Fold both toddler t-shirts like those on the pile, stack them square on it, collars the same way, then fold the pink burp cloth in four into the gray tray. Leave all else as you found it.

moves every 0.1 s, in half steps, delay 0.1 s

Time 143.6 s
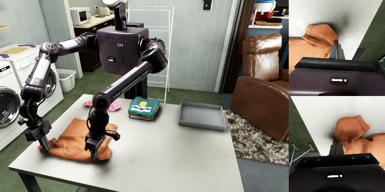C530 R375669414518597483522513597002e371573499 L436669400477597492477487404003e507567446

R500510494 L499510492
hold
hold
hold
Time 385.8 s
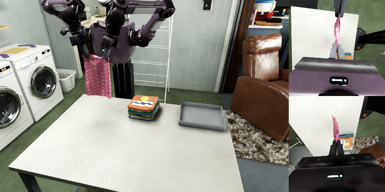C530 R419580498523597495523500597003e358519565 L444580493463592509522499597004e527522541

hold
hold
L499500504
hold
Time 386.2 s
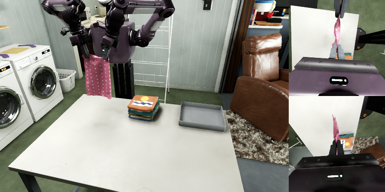C530 R419580498523597495523500597003e358519565 L444580493463593509522499598004e527522541

hold
hold
hold
hold
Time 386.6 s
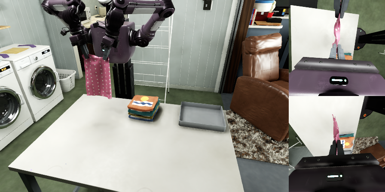C530 R419580498523597495523500597003e358519565 L444580493463593509522499598004e527522541

hold
R497498503 L497498503498500499500
hold
L497498503
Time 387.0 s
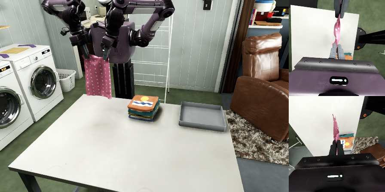C530 R419580498523597495522500597003e358519565 L443580493464593509522499598004e526522541

R497500503
hold
hold
B500503500
B500509500
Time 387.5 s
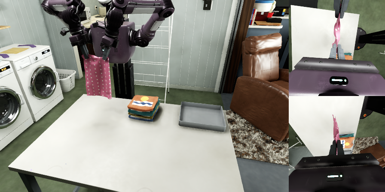C530 R419580498523597495522500597003e359519565 L443580493464593509522499598004e527522541

B499515500
B499521500
B499528499
L506500502 B499533499
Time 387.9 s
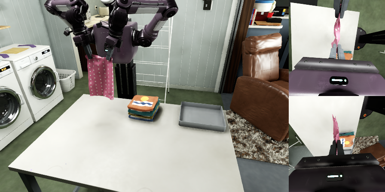C530 R427580496523597495523500597003e367519563 L451580491464593509522499598004e535522539

B498538499
B498543500
B498547499
B498551499
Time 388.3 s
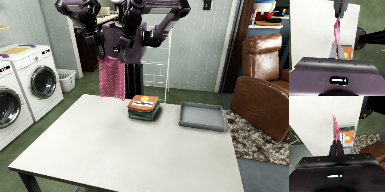C530 R446580493523597495523500597003e385519560 L470580488464593509522499598004e553522536

B498555499
B498558499
B498560499
B498562499
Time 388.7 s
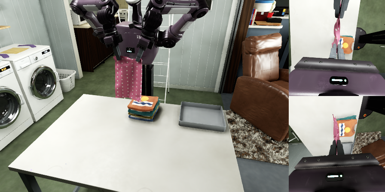C530 R470580489523597495523500597003e410519556 L494580483464593509522499597004e578522531

B497563499
B497564499
B497564499
B498563499
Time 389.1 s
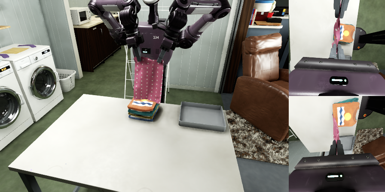C530 R501580483523597495523500597003e438519551 L526580478464593509523499597004e606522526

B498561499
B498560499
B497558499
B498555499
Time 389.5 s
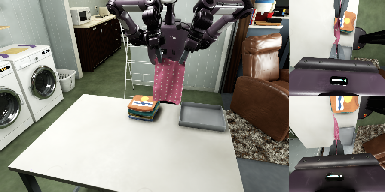C530 R524580478523597495524500597003e464519546 L548581473464593509523499597004e632522520

B498551499
B498547499
B498543499
B499538499
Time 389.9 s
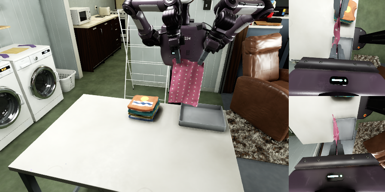C530 R545580475523597495524500597003e484519543 L569580469464593509523499597004e652522516

B499533499
B499527500
B499521500
B499515500
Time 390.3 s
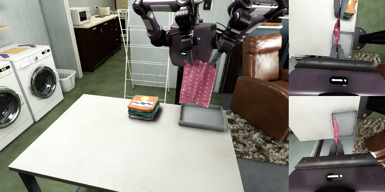C530 R558580472523597495524500597003e497519540 L582581467464593510523499597004e664522514

B499509499
hold
hold
hold
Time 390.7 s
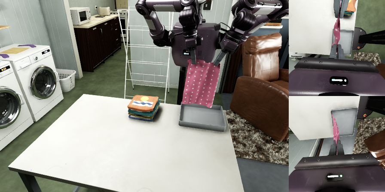C530 R558580472523597494524500597003e499519540 L582580467464593509524499597004e666522513

hold
hold
hold
hold
